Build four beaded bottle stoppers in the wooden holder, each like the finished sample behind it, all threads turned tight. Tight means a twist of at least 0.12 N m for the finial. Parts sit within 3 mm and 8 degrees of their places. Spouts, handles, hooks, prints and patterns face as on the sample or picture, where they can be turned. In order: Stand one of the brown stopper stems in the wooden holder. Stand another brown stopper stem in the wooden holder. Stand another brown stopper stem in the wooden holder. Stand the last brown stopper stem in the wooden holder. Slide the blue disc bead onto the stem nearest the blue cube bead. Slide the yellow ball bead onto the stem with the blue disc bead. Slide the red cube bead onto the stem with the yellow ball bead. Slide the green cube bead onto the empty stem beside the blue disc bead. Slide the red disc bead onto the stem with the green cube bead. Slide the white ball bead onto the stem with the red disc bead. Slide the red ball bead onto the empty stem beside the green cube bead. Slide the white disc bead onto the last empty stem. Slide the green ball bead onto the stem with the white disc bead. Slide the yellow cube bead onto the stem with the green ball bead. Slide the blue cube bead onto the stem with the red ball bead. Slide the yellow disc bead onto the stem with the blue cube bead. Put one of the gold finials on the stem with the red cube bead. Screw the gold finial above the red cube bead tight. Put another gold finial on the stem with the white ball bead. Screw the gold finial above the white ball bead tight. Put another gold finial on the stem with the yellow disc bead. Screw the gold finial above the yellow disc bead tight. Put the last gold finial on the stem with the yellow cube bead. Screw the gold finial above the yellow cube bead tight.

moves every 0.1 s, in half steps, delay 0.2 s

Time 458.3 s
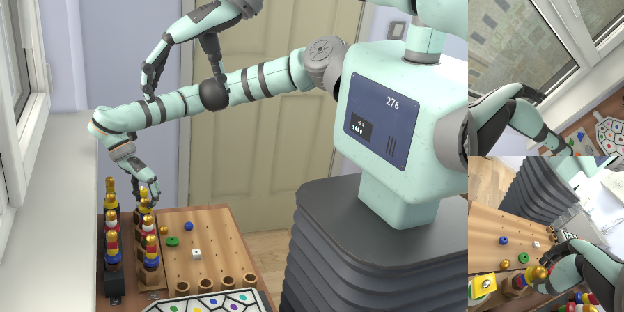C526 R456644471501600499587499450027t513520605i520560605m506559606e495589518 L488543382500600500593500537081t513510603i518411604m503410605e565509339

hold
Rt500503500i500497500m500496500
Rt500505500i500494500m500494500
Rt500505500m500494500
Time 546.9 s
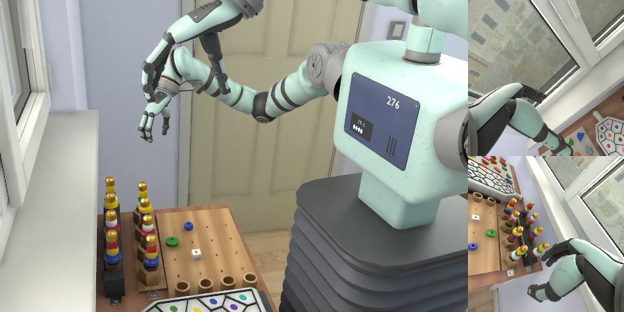C526 R457619514500600500440500420045t513511604i520568605m505568605e532607549 L488543382500600500593500537081t513510603i518411604m503410605e565509339

hold
hold
hold
hold
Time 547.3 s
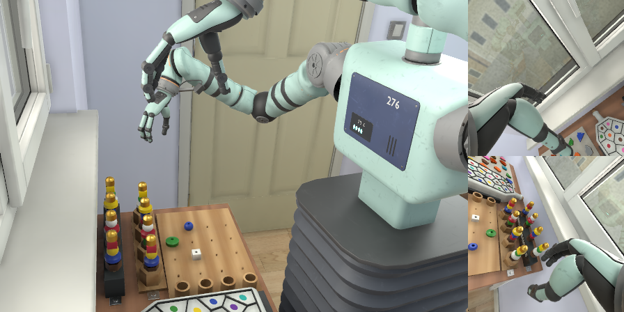C526 R457620514500600500440500420045t513511604i520568605m505568605e532607549 L488543382500600500593500537081t513510603i518411604m503410605e565509339

hold
hold
hold
hold
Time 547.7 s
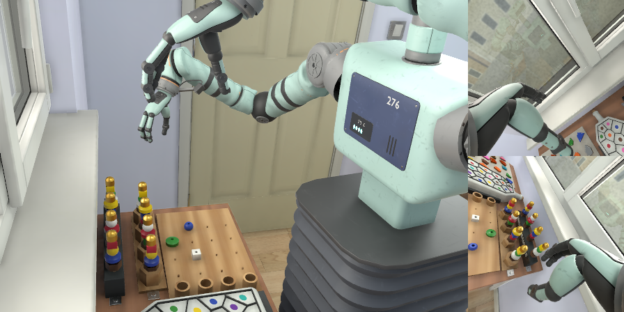C526 R457619513500600500440500420045t513511604i520568605m505568605e532607549 L488543382500600500593500537081t513510603i518411604m503410605e565509339

done
